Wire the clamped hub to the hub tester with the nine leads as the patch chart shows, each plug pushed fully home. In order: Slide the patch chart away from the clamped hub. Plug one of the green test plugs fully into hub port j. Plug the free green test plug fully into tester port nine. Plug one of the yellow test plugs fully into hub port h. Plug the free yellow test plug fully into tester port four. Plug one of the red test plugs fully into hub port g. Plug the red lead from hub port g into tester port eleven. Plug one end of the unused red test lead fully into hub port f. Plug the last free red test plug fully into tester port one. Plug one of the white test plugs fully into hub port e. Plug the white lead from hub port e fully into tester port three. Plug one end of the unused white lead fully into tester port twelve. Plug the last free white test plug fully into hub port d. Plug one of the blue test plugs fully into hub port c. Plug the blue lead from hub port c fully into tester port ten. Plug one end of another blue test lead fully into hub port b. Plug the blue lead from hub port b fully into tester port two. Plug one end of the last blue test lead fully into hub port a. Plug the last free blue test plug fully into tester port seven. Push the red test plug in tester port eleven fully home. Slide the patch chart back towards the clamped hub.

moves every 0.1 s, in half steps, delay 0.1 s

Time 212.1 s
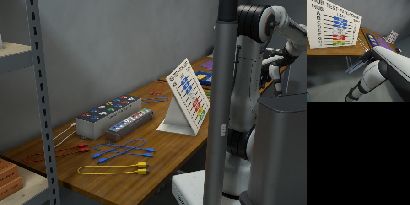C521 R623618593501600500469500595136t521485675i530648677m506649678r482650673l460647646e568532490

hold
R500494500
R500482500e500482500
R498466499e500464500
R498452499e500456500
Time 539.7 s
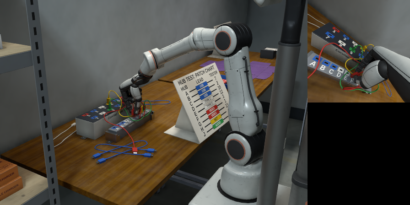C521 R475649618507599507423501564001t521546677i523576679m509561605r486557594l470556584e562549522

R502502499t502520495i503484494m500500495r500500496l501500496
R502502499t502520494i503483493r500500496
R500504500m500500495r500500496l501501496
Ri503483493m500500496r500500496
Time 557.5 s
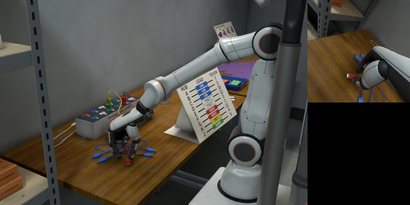C521 R471662536503600500402503522011t521543677i523589679m508562605r486557594l470556585e586546501

R504504499m499500500
R507504500
R510504500t501500500
R513504501m499500500
R511504502
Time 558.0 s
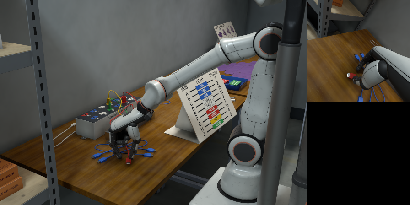C521 R472662536503600499402503522010t521545676i523589679m507562605r486557594l470556585e587546500

R510504500t501498501i501500500
Rm499500500
hold
Rm499500500
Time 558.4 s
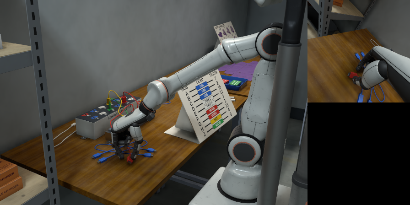C521 R474662536503600500402503522011t521543677i525589679m506562605r486557594l470556585e588546500

Rm499500500
Ri504496500m501500500
hold
Rt501500500
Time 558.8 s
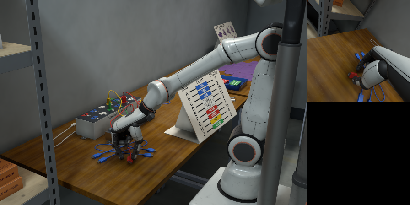C521 R474662536503600499402503522011t521543677i527587679m506562605r486557594l470556585e588546500

Ri503496500
Ri503496500m501500500
Ri502495499
Ri500494498
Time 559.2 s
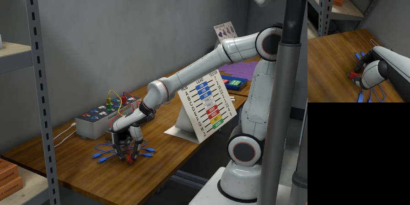C521 R474662536503600499402503522008t521543677i531582679m508562605r486557594l470556585e588546500

Ri499494498
Ri499495499m501500500
Ri499496499
hold
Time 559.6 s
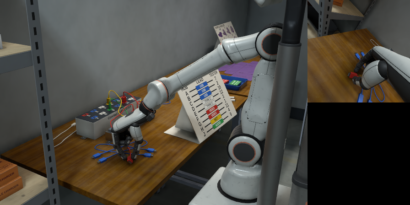C521 R474662536503600499402503522005t521543677i530575677m509562605r486557594l470556585e588546500

Ri499497499
Ri499497499
Ri499497499
R503504501499500496500
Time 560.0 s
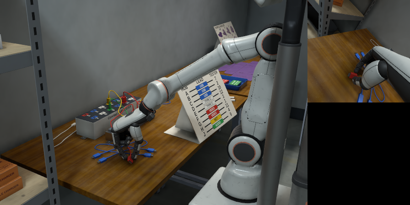C521 R474662536503600499402503522005t521541677i529573676m509562606r486557594l470556585e588546500

R503508501500500493500
R503508501499500491500i500498500
R504508502497500492500
R504506502498500494500i501502501
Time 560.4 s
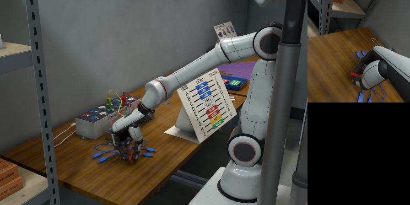C521 R474663536508600499403508522005t521541677i529572676m509562606r486557594l470556585e585546501

R504504499i502503501
R504502499499500498500
R504504499i501504501
hold
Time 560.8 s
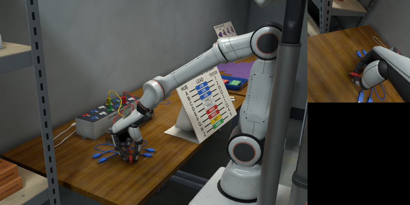C521 R475664536510599498403510522004t522542677i531573676m509562606r486557594l470556585e585546501

Ri499504500
R503504501
Ri499503501
R501500502i499500500
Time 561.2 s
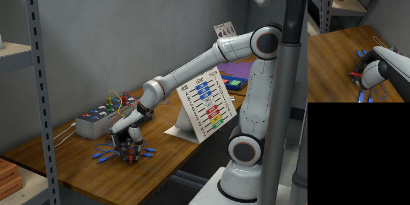C521 R475664536510599498403511522005t522542677i530574675m509562606r486557594l470556585e585546501

Ri499496500
hold
Ri500496500
Ri501499500
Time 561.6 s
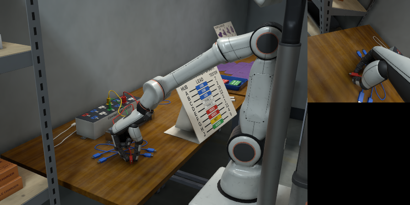C521 R475664536510599498403511522004t522542677i529572676m509562606r486557594l470556585e585546501

Ri501502501
Ri501503501
R502502499i501503501
R502504499i501503501
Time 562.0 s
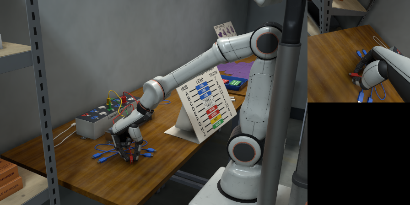C521 R475664536510599498403511522004t522541677i530572676m509562606r486557594l470556585e585546501

Ri501504501
Ri500504501
hold
Rt500505499i498505501
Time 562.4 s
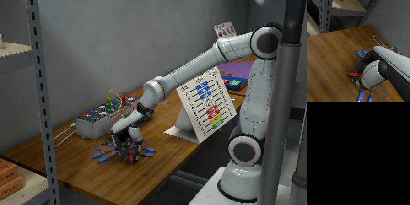C521 R475664536510599498403511522004t522541677i530572676m509562606r486557594l470556585e585546501

R503502501t500510498i494503501m500500498r500500498l500500499
Rt500515496i495498499m500499495r500500496l500500496
R501500502t501516496i498492497r500500496l501500496
R501500502m500500495r500500496l501501496
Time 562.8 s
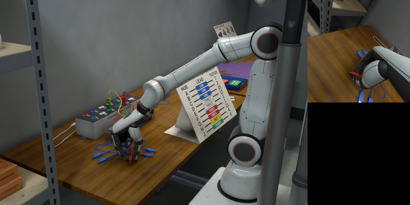C521 R475664536510599497403511522000t521546676i524574676m509562602r486557591l470556582e585546501

R501492502i501490497m500500495r500500496l501501496
R501480502t501513497i501491497r500501496
R501480502i502488496m500500496r500501496l500501497
R503490501t500512497i502488495m500500496r500501496l500501497
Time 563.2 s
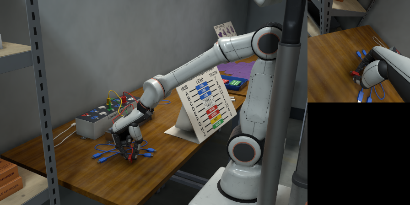C521 R475661536510599498403510522000t521547676i524575677m509562597r486557587l470557578e587546501

hold
Rm500500496r500501496l500501497
hold
Rm500501497r500501497l500501497
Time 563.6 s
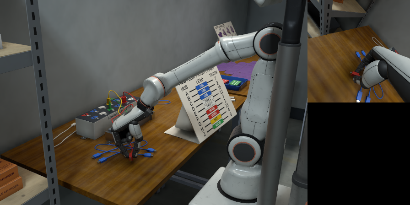C521 R475661536510599498403511522000t520547677i524574676m509562592r486558582l469558574e587546501

Rt500513496m500502498r499502498
R498498501
hold
hold
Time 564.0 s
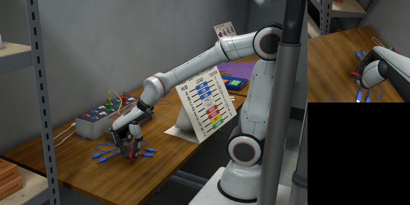C521 R475661536510599498403511522001t519547676i524574676m509564590r486560580l469559572e586546501

hold
hold
R498484504t500513496i502487494m500500499r500502499
R491468511501504502500t500514496i503486494
